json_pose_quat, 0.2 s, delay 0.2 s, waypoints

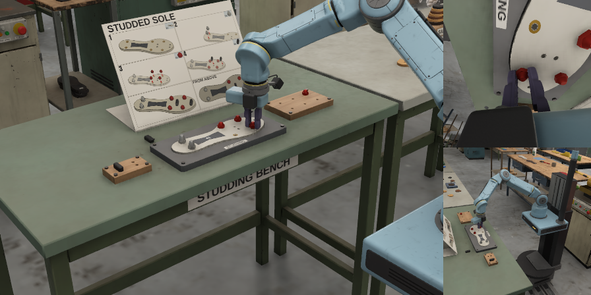R 653 87 918, 0 0 -100, 92 39 0, 15. Base. Camera -480 1065 1608, 71 -54 -45, -62 -79 -3
{"arm": {"position": [0.653, 0.087, 0.918], "rotation": [0.002, 0.552, 0.834, 0.001], "gripper": 0.015}, "base": [0.000, 0.000, 0.000]}

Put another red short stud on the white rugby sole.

{"arm": {"position": [0.653, 0.092, 0.917], "rotation": [0.002, 0.785, 0.619, 0.001], "gripper": 0.000}}
